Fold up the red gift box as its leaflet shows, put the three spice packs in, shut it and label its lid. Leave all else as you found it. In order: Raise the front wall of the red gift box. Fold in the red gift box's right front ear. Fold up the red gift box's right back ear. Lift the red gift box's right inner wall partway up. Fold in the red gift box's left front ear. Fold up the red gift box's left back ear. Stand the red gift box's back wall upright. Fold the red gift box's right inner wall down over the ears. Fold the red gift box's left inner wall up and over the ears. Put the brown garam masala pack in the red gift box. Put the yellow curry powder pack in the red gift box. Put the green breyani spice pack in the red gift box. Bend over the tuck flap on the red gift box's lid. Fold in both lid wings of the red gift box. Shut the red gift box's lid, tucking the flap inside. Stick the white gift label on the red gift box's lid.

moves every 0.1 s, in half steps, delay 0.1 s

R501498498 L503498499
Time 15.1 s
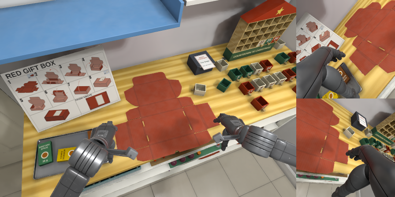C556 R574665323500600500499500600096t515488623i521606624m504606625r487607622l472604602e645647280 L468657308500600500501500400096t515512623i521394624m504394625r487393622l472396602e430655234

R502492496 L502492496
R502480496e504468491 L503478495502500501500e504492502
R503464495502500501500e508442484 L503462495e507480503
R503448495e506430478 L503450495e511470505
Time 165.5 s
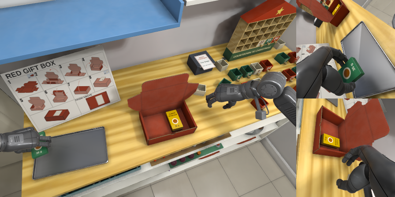C556 R575658353505598517403501524044t515517624i524576625m506576625r490540566l478539559e647633287 L394671310492598519407500463050t515486624i524421625m507422626r490457556l478458551e406635227

B500496503
B501484513
L504496498 B503469526
B504457536
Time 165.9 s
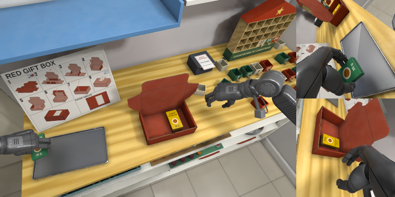C556 R574658355505598518402501520044t515517624i524576625m506576625r490540566l478539559e651633293 L395672305492598519408501460050t515486624i524421625m507422626r490457556l478458551e412635224

B505451540
B505453538
B504461532
B502476521
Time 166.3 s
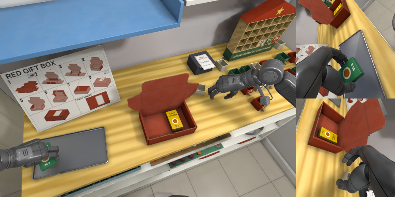C556 R580659367501598517400500509044t515517624i524576625m506576625r490540566l478539559e660633313 L407671297489598518414499450050t516486624i524421625m507422626r490457556l478458551e430635217

hold
hold
hold
hold
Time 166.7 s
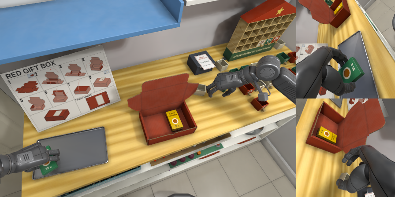C556 R577658367502598518400501507044t515517624i524576625m506576625r490540566l478539559e660633315 L405672294490598518414501448050t516486624i524421625m507422626r490457556l478458551e432635216

hold
hold
hold
hold
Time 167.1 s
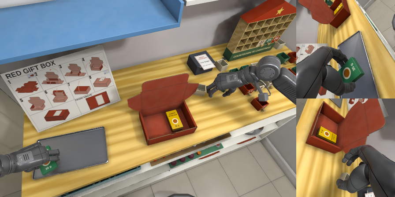C556 R579658367502598518400500508044t515517624i524576625m506576625r490540566l478539559e660633315 L407671295489598518414500449050t516486624i524421625m507422626r490457556l478458551e432635216

hold
R498492501495504509500 L533488509500502500500
R496488505491508518500 L568480523500506500500
R498488508487508523500 L592482534500508500500
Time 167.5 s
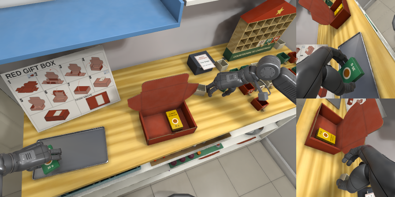C556 R577657368496599514401495510044t515517624i524576625m506576625r490540566l478539559e660634315 L413670297490598518413500450050t516486624i524421625m507422626r490457556l478458551e432636215

R499488510487508523500 L598492536500508500500
R495488509487510523500 L602498537500508500500
R494486507489510524500 L602498537500508500500
R494486507489508524500 L600498536501508498500e506510523
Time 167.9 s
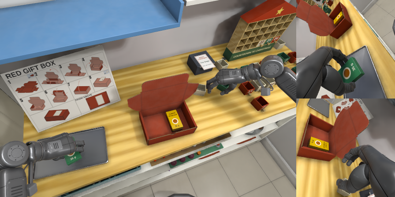C556 R576655369480598506404480518044t515517624i524576625m506576625r490540566l478539559e661636313 L433669305490598518411499455050t516486624i524421625m507422626r490457556l478458551e434640218

R496486507489508524500 L602498537502508499500
R494488507487508523500 L602498537502508501500
R494488507487510523500 L602498537500508500500
R494488507487510523500 L600498536501508498500
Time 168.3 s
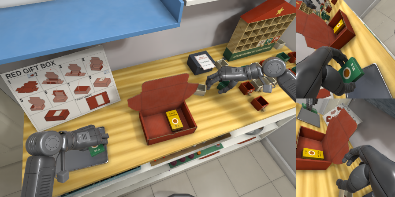C556 R574653371464593499410466526044t515517624i524576625m506576625r490540566l478539559e662638312 L454669314491598519408499460050t516486624i524421625m507422626r490457556l478458551e436642225

R494488507489508524500 L602498537501510498500
R495488505489508524500 L602498537500510500500
R493488504487508523500 L600498536502508501500
R492488506487508523500 L598498536502508501500
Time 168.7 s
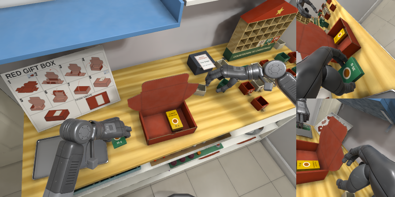C556 R572650372450587495417455534044t515517624i524576625m506576625r490540566l478539559e662641311 L473670321493598519406500466050t516486624i524421625m507422626r490457556l478458551e439645233

R492490506488508521500 L597498538500508500500
R492490506490510522500 L596498542501506498500
R492490506489510524500 L596498544501506498500e542500566
R493488504487508523500 L595498547
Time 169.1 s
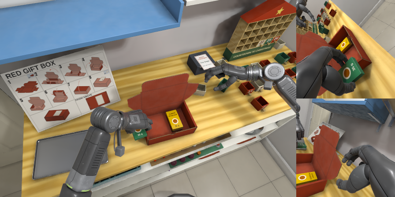C556 R570648374435575491430444544044t515517624i524576625m506576625r490540566l478539559e662646309 L496670331494598519404500471050t516486624i524421625m507422626r490457556l478458551e449647250

R493488504487508523500e498514493 L589500552
R491488504487510523500 L578518549
R491490504490510522500 L561538540502500501500
R489490503490508522500 L535560522
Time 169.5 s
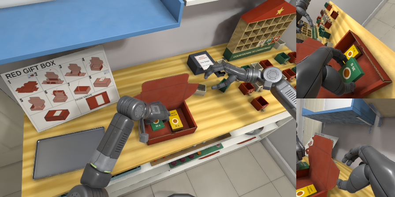C556 R568646376422562489443438554044t515517624i524576625m506576625r490540566l478539559e661649307 L513674341494598519404500472050t516486624i524421625m507422626r490457556l478458551e460648262

R489488503489508524500 L512570508
R491488504487508523500 L499574498
R491490504487508523500 L499570498
R490490506487510523500 L499556498
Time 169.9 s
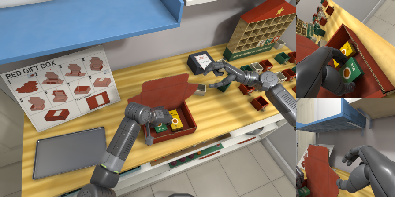C556 R566643377414549489455435561044t515517624i524576625m506576625r490540566l478539559e659654306 L514687343494598520404500472050t516486624i524421625m507422626r490457556l478458551e462653261

R491492504490508522500 L501538498
R494492500494506513500 L499518498
hold
R499496498500500500500
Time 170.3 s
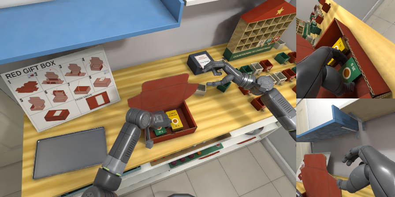C556 R564642378408537491467434568044t515517624i524576625m506576625r490540566l478539559e657659304 L514694343494598520404500472050t515486624i524421625m507422626r490457556l478458551e464657259

hold
hold
R474498491 Lt500495500i500502500m500502499
R448496485 Lt500501500i500501500m500501500
